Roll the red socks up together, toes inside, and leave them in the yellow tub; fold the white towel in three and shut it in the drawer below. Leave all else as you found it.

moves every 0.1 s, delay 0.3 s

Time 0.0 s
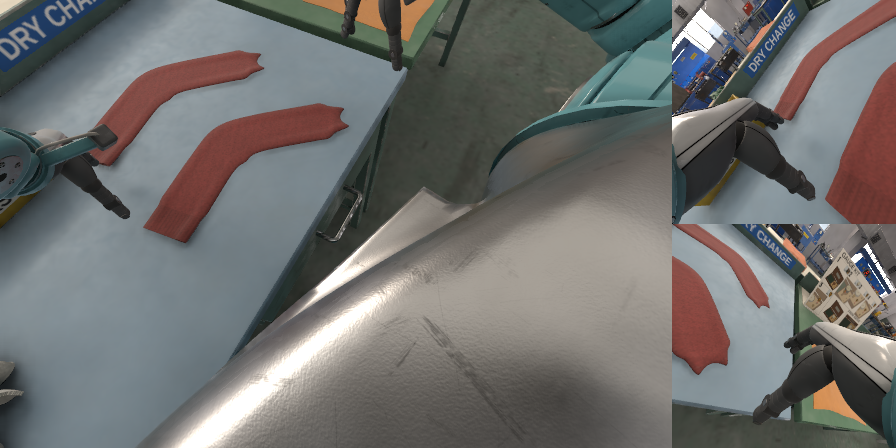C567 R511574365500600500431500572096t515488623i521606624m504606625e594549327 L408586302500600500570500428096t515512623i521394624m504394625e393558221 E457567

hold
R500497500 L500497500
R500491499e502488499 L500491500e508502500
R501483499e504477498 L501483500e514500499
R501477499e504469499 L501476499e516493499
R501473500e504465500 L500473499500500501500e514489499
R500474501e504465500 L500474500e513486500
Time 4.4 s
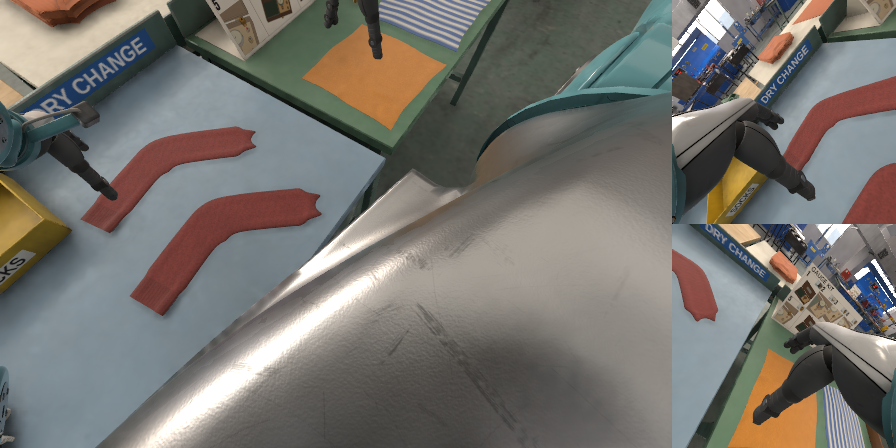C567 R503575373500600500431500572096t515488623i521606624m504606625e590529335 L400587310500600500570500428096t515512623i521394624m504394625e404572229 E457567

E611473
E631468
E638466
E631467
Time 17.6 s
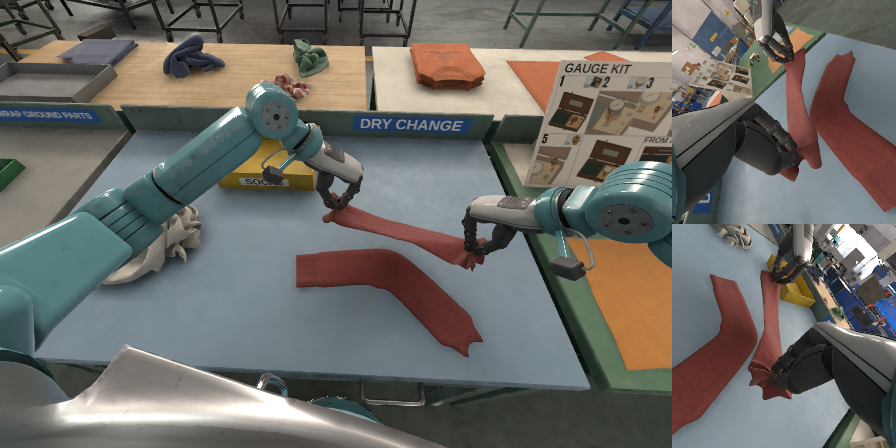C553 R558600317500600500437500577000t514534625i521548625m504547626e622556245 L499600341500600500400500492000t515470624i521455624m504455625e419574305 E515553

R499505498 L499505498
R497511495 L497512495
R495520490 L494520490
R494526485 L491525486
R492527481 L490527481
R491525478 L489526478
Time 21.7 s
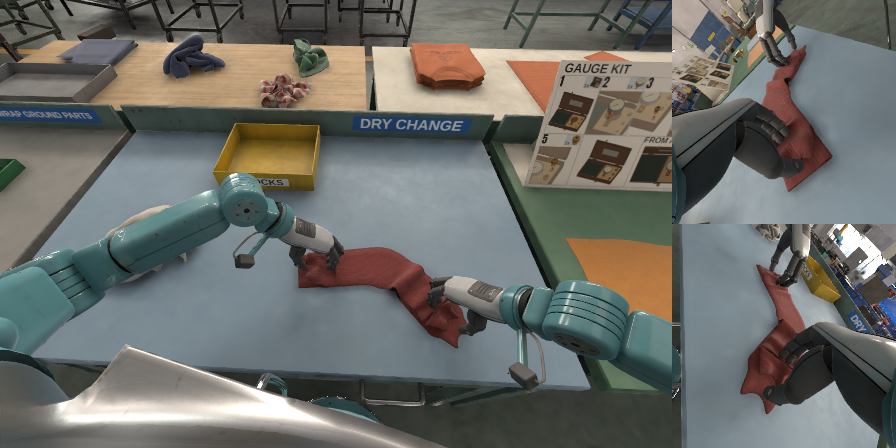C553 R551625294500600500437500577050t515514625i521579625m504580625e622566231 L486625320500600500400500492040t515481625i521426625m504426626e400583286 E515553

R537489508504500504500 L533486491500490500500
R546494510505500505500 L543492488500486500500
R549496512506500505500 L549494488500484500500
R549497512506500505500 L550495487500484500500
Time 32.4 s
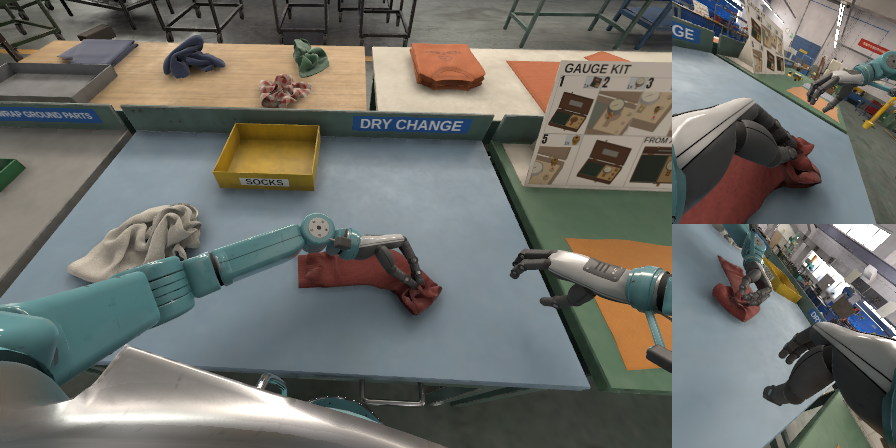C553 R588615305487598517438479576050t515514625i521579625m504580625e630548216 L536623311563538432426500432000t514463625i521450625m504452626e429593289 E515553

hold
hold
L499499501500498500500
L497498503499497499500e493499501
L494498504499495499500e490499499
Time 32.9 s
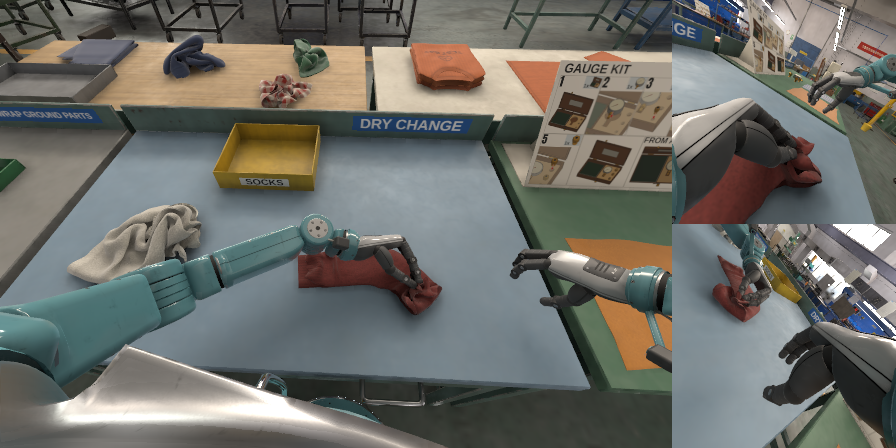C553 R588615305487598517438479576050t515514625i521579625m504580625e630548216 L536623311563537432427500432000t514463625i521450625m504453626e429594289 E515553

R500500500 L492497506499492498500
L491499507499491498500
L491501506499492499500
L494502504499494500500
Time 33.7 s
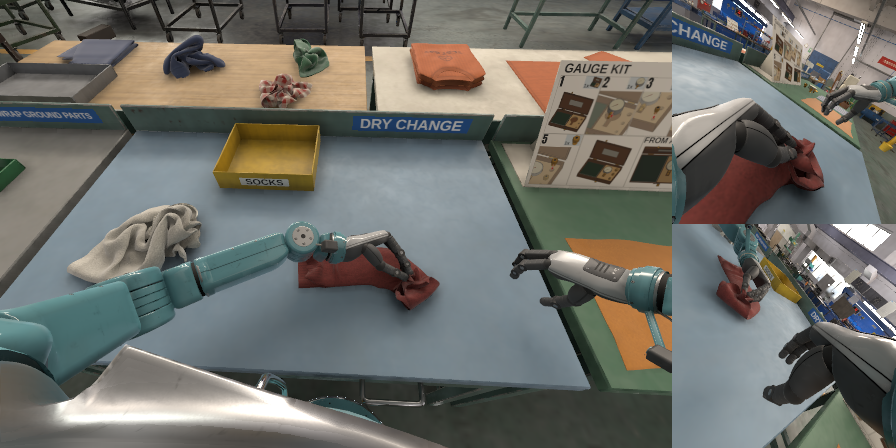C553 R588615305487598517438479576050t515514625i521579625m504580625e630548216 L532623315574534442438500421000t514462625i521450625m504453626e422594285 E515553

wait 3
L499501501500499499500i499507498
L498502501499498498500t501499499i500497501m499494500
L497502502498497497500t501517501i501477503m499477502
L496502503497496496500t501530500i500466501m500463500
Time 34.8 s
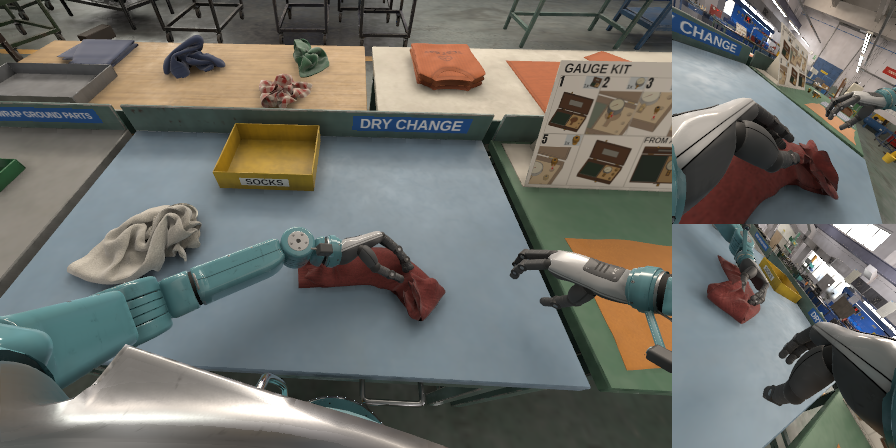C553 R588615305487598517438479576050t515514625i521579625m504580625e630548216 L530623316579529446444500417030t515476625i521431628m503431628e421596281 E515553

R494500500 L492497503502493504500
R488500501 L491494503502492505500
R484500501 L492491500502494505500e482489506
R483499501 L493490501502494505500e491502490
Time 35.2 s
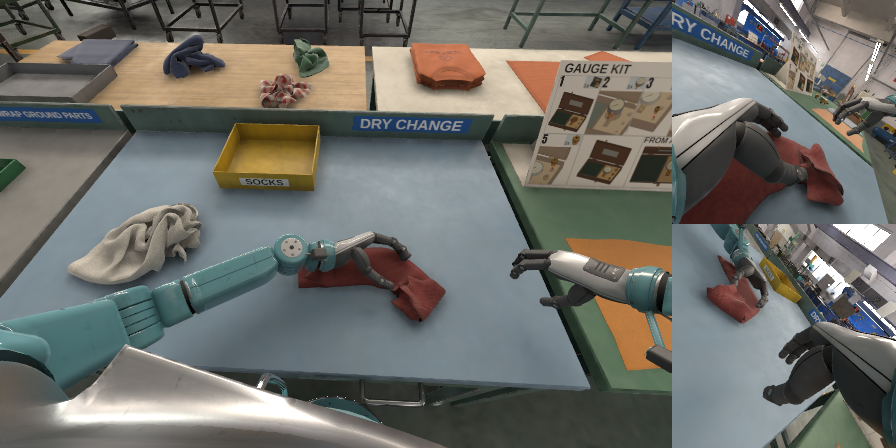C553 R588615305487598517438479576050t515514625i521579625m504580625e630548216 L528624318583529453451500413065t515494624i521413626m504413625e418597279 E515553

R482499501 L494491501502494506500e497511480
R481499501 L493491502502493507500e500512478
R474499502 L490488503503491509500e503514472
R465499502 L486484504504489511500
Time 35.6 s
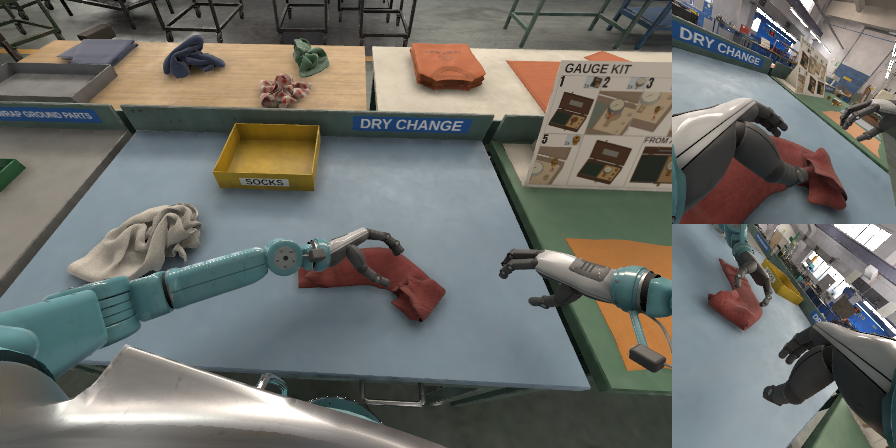C553 R582615305488598516438479576050t515514625i521579625m504580625e630549217 L524621319585537462459500409066t515494624i521413625m504413625e411594280 E515553

R459499502 L480483504504487513500
R458499503e493516520 L476483503504486514500
R459498503 L470485501503486514500
R459498503 L464486499502486514500
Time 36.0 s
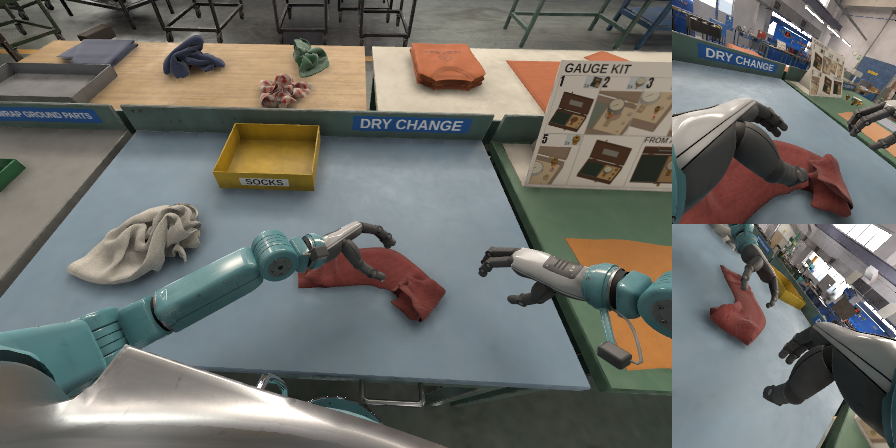C553 R571615305487598517438479576050t515514625i521579625m504580625e629552221 L520616320583549474471499404066t515494624i521413625m504413625e412599269 E515553

R460499502 L462487498502487513500
R462499503 L463489498502488513500
R470499502 L471492499501491510500
R479499501 L481495499500494507500
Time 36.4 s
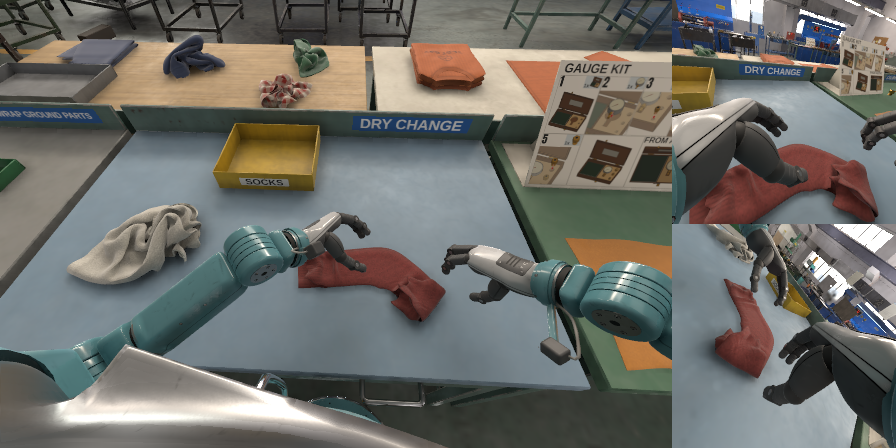C553 R553614306488598516438479576050t515514625i521579625m504580625e625560230 L507610321575566493492499400066t515494624i521413625m504413625e412602259 E515553

R490500500 L490497499500497504500
L497499499500499502500
R500500500
hold
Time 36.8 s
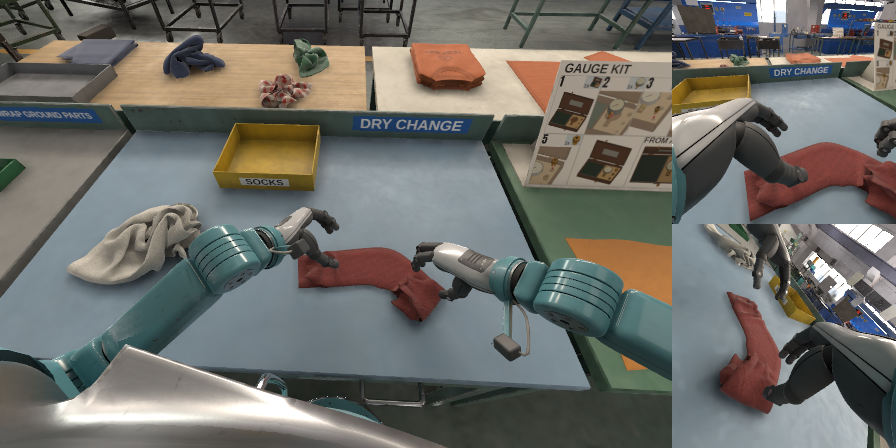C553 R541614307488598517438479576050t515514625i521579625m504580625e620568236 L494607321565576504507500400066t515494624i521413625m504413625e409601256 E515553

Lt500501500i500499500m500498500
R501503497499498500500 L498500501501502501500t500507500i500493500m500493500
R503507493499496500500 L495499502501504502500t500512500i500488500m500488500
R505513488499493500500 L490499504502508504500t500516498i500488500m500484500
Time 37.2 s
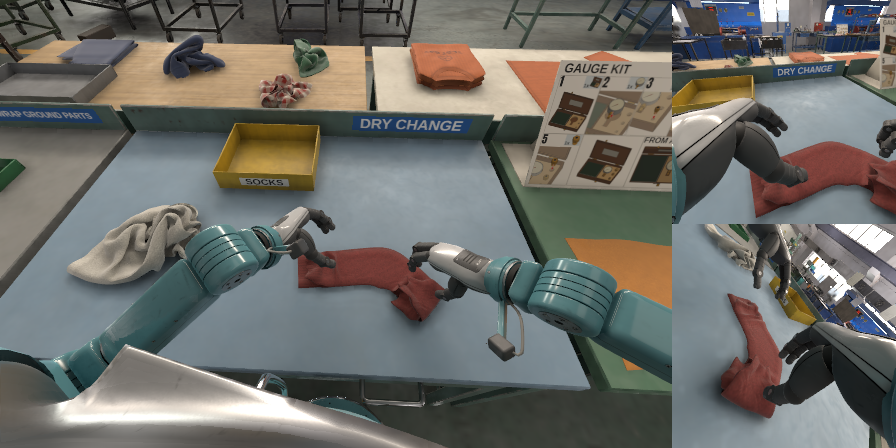C553 R540614307487598517438479576050t515514625i521579625m504580625e619569237 L493607321564577505508500400066t515494624i521413625m504413625e409601256 E515553

R505519484499491499500 L485499506503512505500i500492499m500488500
R504521486500492499500 L481499508504515506500i500493499
R503520491500495500500 L480499508505516507500
R502515496 L480498508505516507500
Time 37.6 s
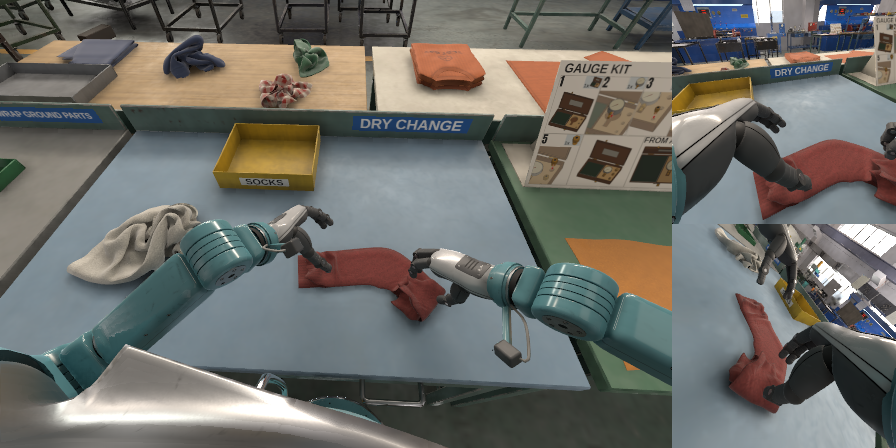C553 R541617304487598515434480572050t515514625i521579625m504580625e620567235 L491606322562579503502502400090t515506624i521401625m504400625e405599258 E515553

R500510499 L480498507504516507500
R499505500 L480498507504516507500
L480499508504516507500
R500500500 L480499508504516507500
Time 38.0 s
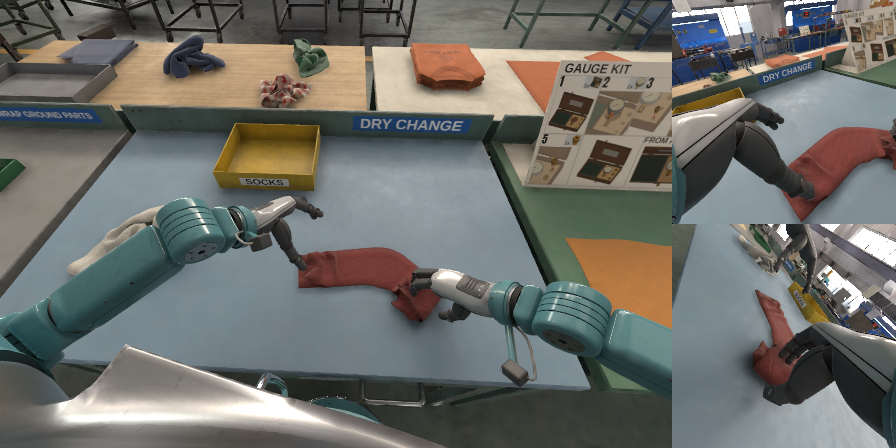C553 R542624300486598514428481567050t515514625i521579625m504580625e621567232 L483606324555584496482507402096t515512623i521394624m504394625e391587265 E515553

L481498507505516507500
L481498507505516507500
L480499507504516507500
L480499507504516507500
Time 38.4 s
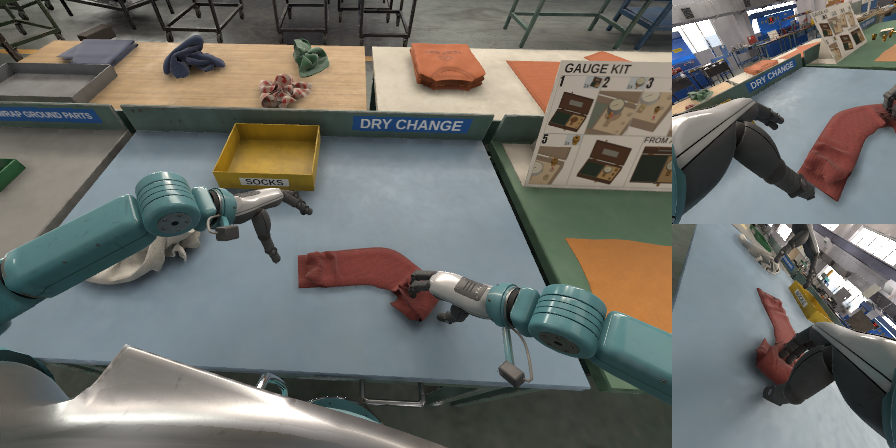C553 R542626300486598513428481567050t515514625i521579625m504580625e621568232 L473606327542590489456509411096t515512623i521394624m504394625e382574271 E515553

L480499507504516507500
L481498507505516507500
L481498507505516507500
L480499506504516507500
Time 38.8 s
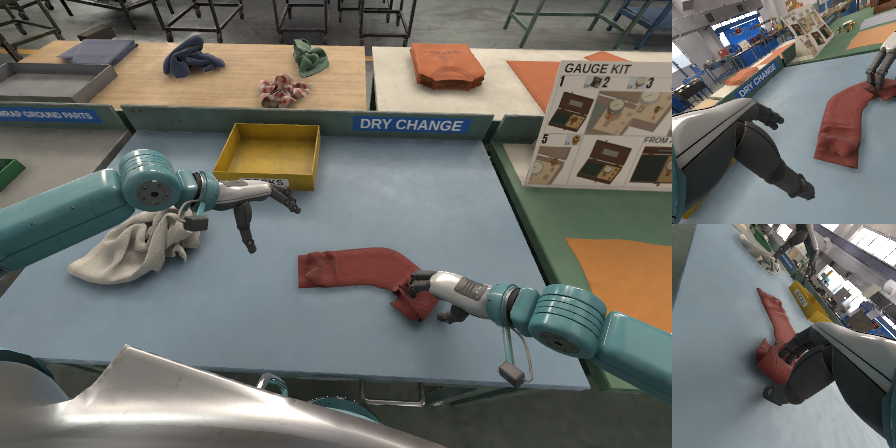C553 R542626300486598513428481567050t515514625i521579625m504580625e621568232 L464605330529595486435509424096t515512623i521394624m504394625e377564274 E515553

L480499506504516507500
L481499507505516507500
L481499506505516507500
L480499506505516507500
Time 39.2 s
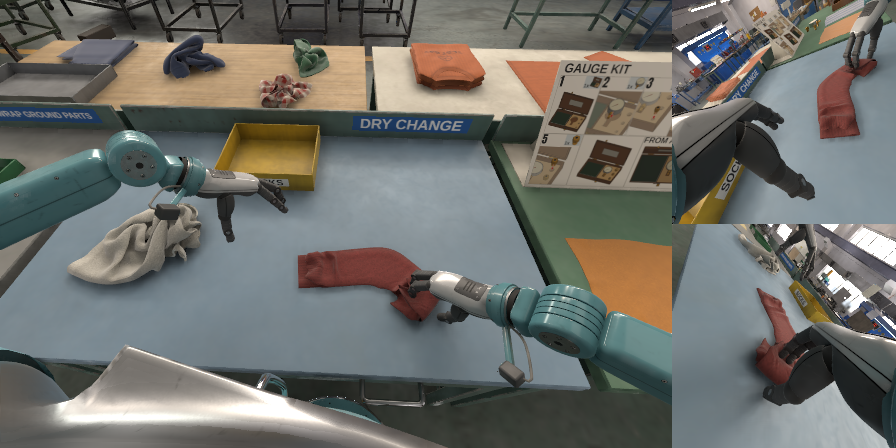C553 R542626300486598513428481567050t515514625i521579625m504580625e621568232 L456605333517598487419506442096t515512623i521394624m504394625e376559276 E515553

L480499506504516508500
L481499506504516507500
L483499506504515507500
L486499505504511505500
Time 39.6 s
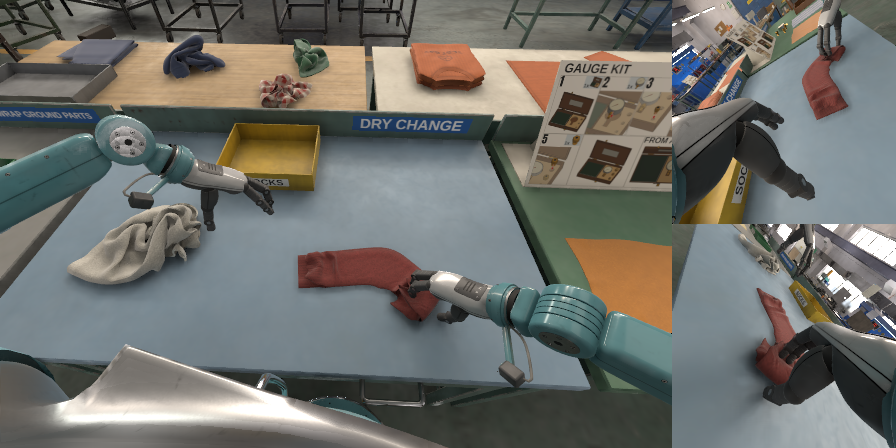C553 R542626300486598513428481567050t515514625i521579625m504580625e621568232 L447604335504600492407501463096t515512623i521394624m504394625e376558278 E515553

L490500503502508504500
L495500501501504502500
hold
hold
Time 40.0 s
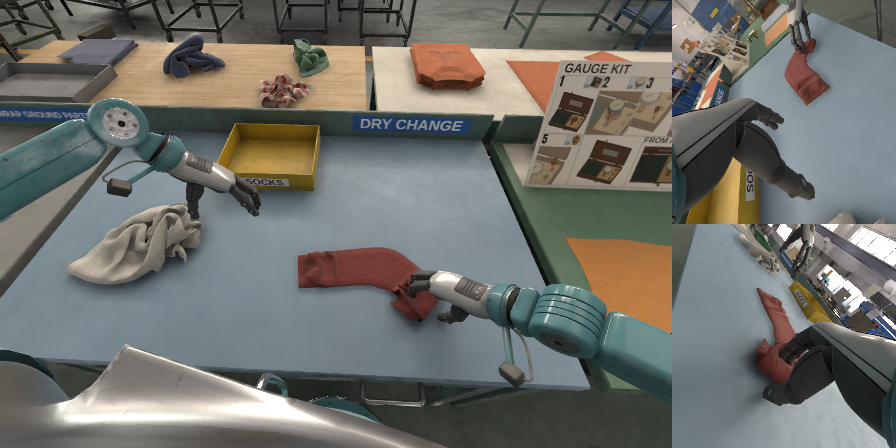C553 R542626300486598513428481567050t515514625i521579625m504580625e621568232 L439604338494600498402493483096t515512623i521394624m504394625e377557280 E515553

hold
R499500501t500505500i500495500m500495500
R498500502
R498501503i500495500m500495500
R498501502t500504500i500495500m500495500
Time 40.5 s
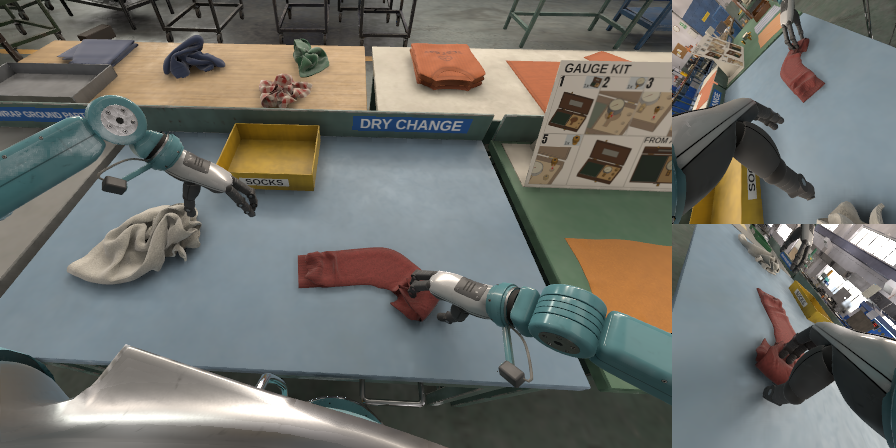C553 R542626300486598513428481567050t515514625i521579625m504580625e621568232 L438604338492600499401492486096t515512623i521394624m504394625e377557280 E515553

R498501502t500504500i500495500m500495500
R498501502t500505500i500495500m500495500
R498501503t500505500i500495500m500495500
R498501502t500505500i500495500m500495500
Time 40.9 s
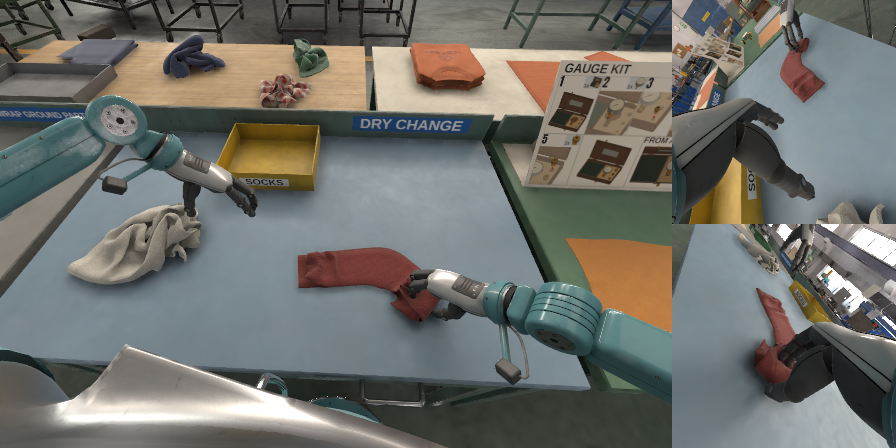C553 R541626301486598513428481567039t515519625i521573625m504574625e620569233 L438604338492600499401492486096t515512623i521394624m504394625e377557280 E515553

R497501502t500505500i500495500m500495500
R497501502t500506500i500495500m500495500
R498501502t500506500i500494500m500494500
R498501502t500505500i500494500m500495500
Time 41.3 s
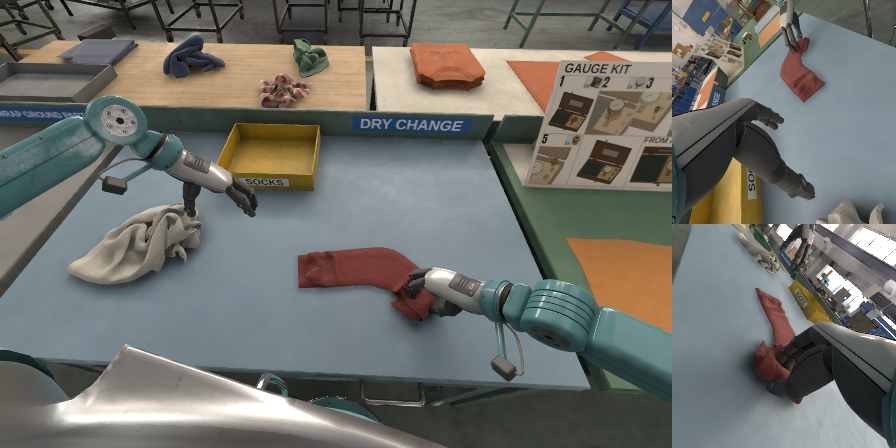C553 R540627301486598514428481567027t515525625i521567626m504567625e619570234 L438604338492600499401492486096t515512623i521394624m504394625e377557280 E515553

R498501502t500506500i500494500m500494500
R498501502499500499500t500506500i500493500m500494500
R498499503498500498500t500507499i500493499m500494499
R499496503496500496500t500507499i500492499m500494499
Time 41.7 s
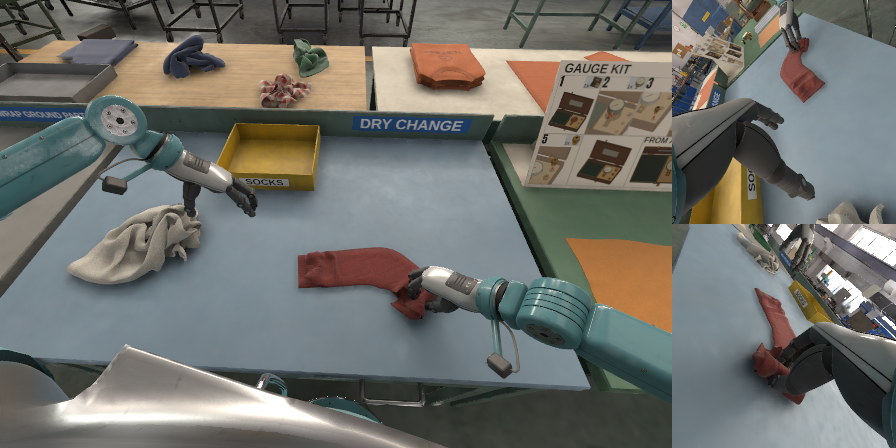C553 R539627302486598514428480567015t515531625i521561626m504561626e619570236 L438604338492600499401492486096t515512623i521394624m504394625e377557280 E515553

R499491505492501492500t500508499i500492499m500494499
R497486507489501489500t500502499i500492498m500494499
R496484508488501488500i500497499m500494500
R496485508488501487500m500493499
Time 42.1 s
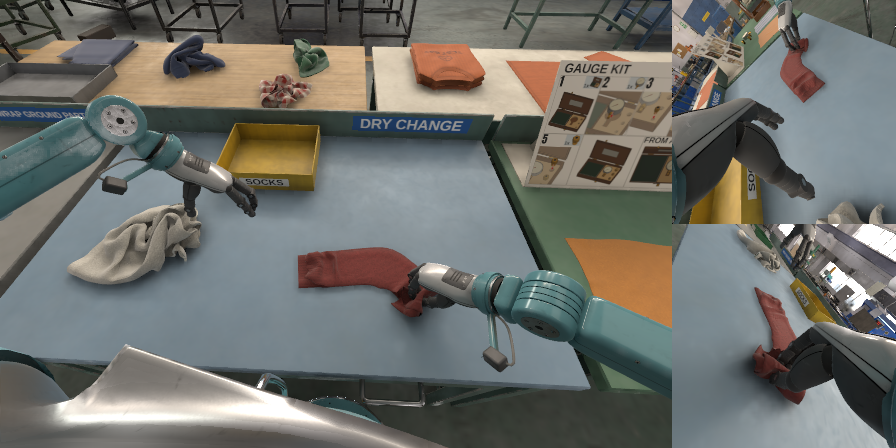C553 R538626303489599511428484567006t515535625i521556626m504556626e618570238 L438604338492600499401492486096t515512623i521394624m504394625e377557280 E515553

R496488508487501487500t500508498i499496499m501498499
R495490508487500487500t500512497i499493498m501498498e479487539
R495492508487500486500t501516496i499490497m501497498
R494494508487500486500t501517495i499490496m500496497
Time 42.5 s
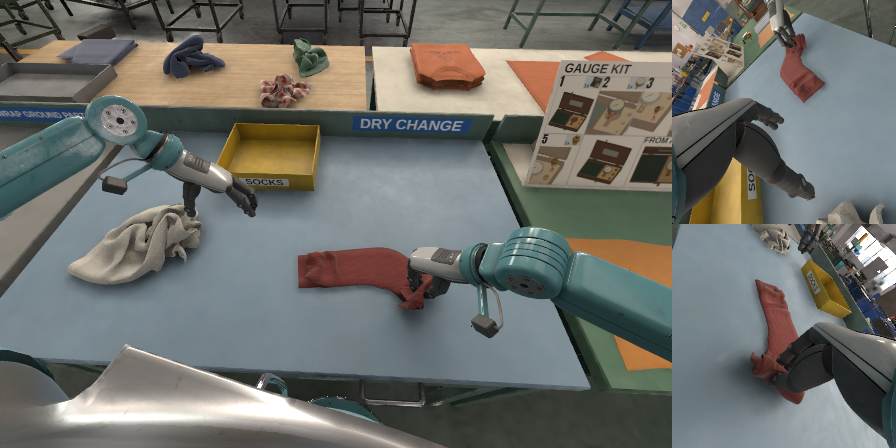C553 R538620306506600495428508569005t515532625i522554626m503551627e613568252 L438604338492600499401492486096t515512623i521394624m504394625e377557280 E515553

R492497509488498487500m500495497
R491499511489495488500
R490503513489492488500
R488506514491491489500
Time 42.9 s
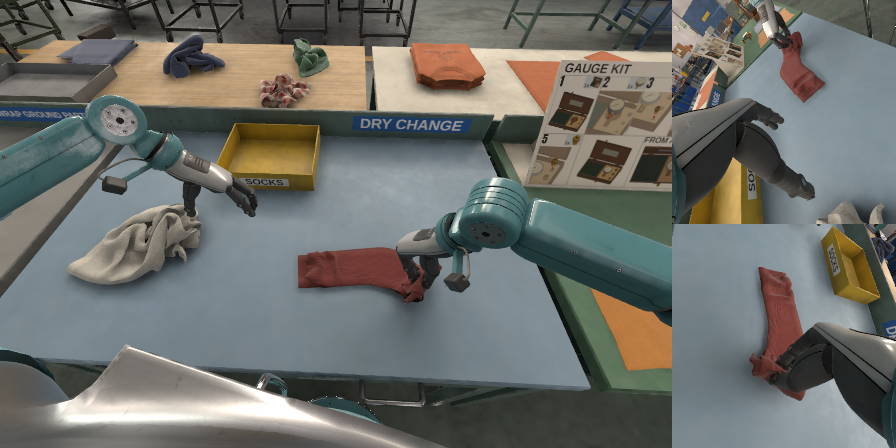C553 R537616308523595478432532566004t515533626i521552626m504552626e602563267 L438604338492600499401492486096t515512623i521394624m504394625e377557280 E515553

R486510514493490491500
R486512514496489494500
R488512511498491497500
R492509508500493499500
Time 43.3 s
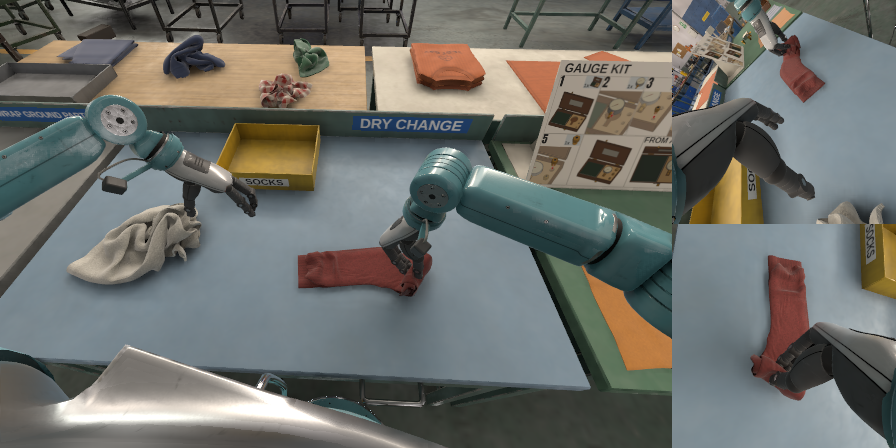C553 R533616312542584466435554553003t515534625i521552626m504552626e587560279 L438604338492600499401492486096t515512623i521394624m504394625e377557280 E515553

R496505504
R499502501
hold
hold
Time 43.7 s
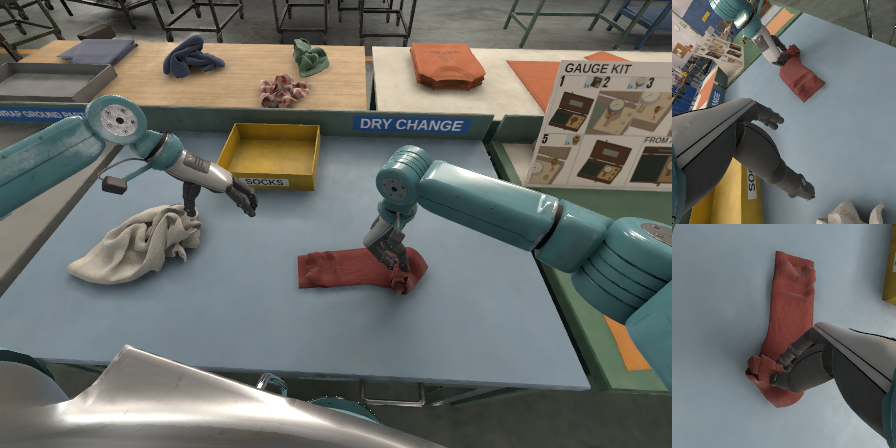C553 R528621318554578468433562540003t515533625i521552626m504552626e576560283 L438604338492600499401492486096t515512623i521394624m504394625e377557280 E515553

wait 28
R499500500t501515495i500492497m500496498
R499500501500499501500t501505498i500503500m500506500
R498500501500498501500t500489499i500519501m500517500
R497499501501497502500t500480499i499526500m501522500
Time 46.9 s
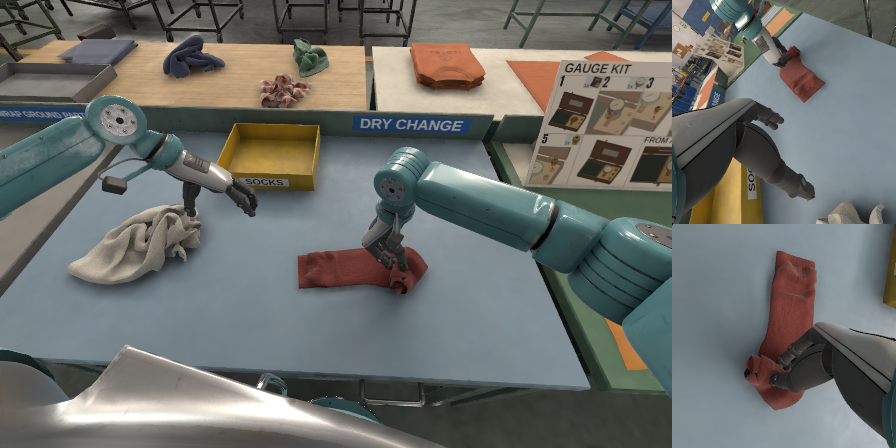C553 R528622318554579469432562540003t515534625i521552626m504552626e576560283 L438604338492600499401492486096t515512623i521394624m504394625e377557280 E515553

R495497502503495506500t500479500i500520499m501516500
R495494502505494510500t500488500i500513499m500513500
R497492501507495513500
R499491501508497516500
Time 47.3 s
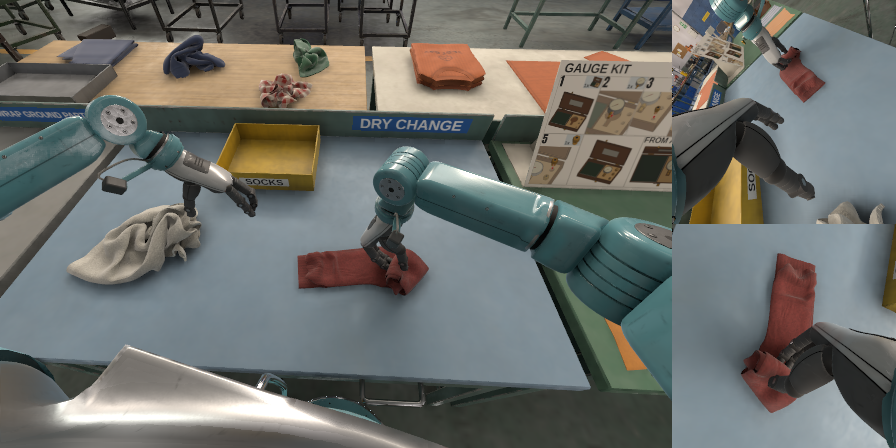C553 R527622318553580471430561538027t515525625i521568627m504567626e576560283 L438604338492600499401492486096t515512623i521394624m504394625e377557280 E515553

R501490500508498517500
R503489498508500517500
R505489497508502517500
R506490497508503517500e530505476
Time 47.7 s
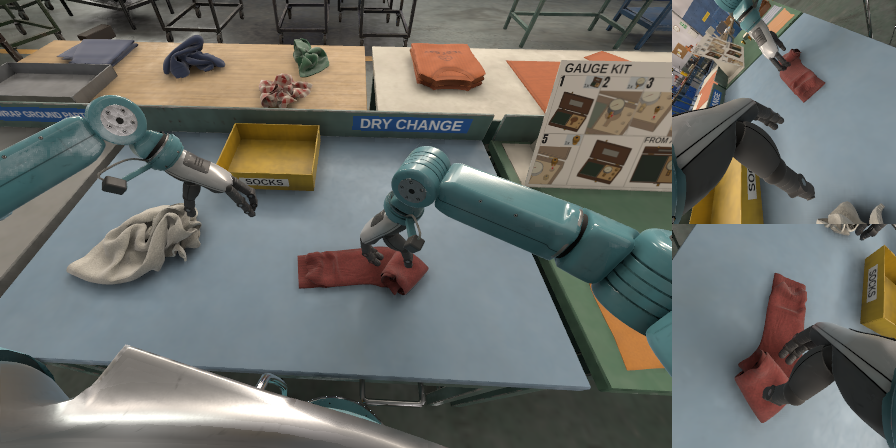C553 R525619320539590483418543538052t515513625i521580626m504580626e584562279 L438604338492600499401492486096t515512623i521394624m504394625e377557280 E515553

R508492495508505515500
R511494494508507514500
R514497491508510513500
R515499490508512512500
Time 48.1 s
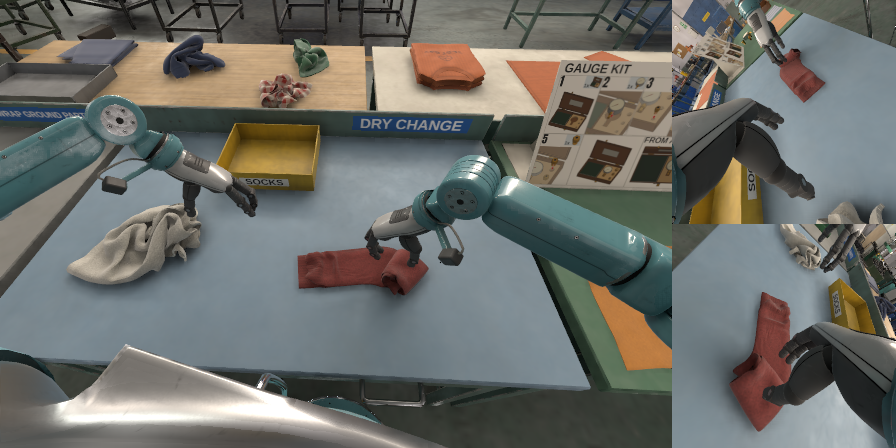C553 R526615319515599493411517543052t515513625i521580626m504580626e597565270 L438604338492600499401492486096t515512623i521394624m504394625e377557280 E515553

R515500489507513511500
R514500490507512510500
R511500492505509507500
R507500495503506505500
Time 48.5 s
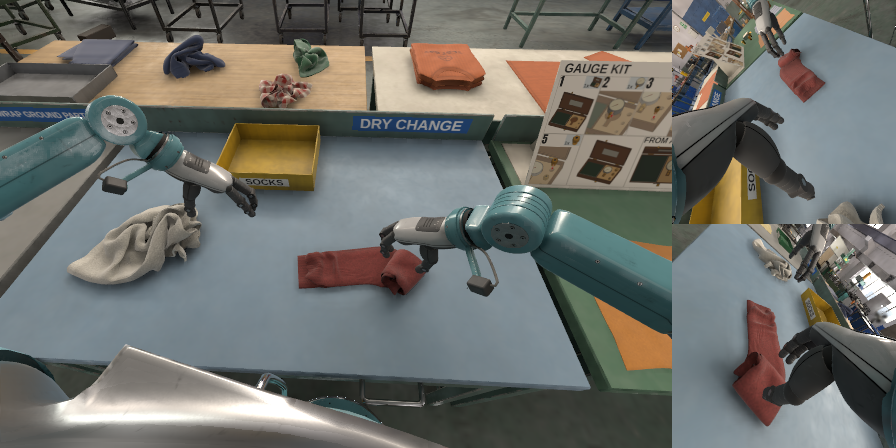C553 R530613316496600505417494555052t515513625i521580626m504580626e609568256 L438604338492600499401492486096t515512623i521394624m504394625e377557280 E515553

R503500498
hold
hold
hold
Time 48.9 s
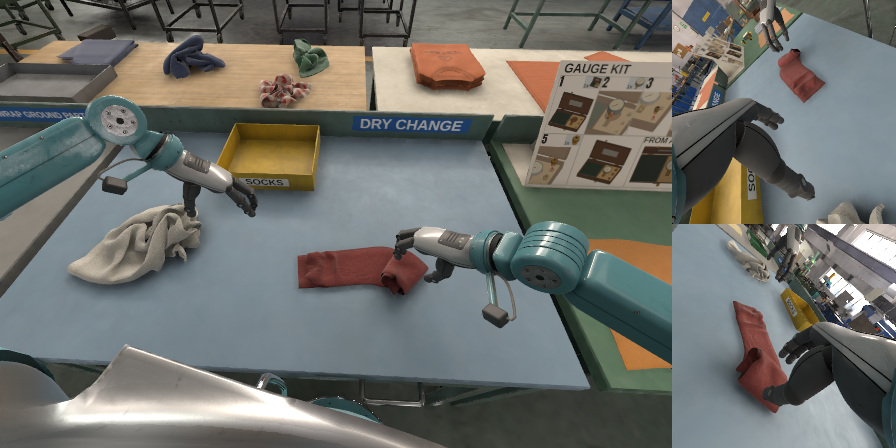C553 R535613313485598513427480565052t515513625i521580626m504580626e615571245 L438604338492600499401492486096t515512623i521394624m504394625e377557280 E515553

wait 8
R500501500501500500500
R501505501501501501500
R503511501502501502500
R504518501502502502500
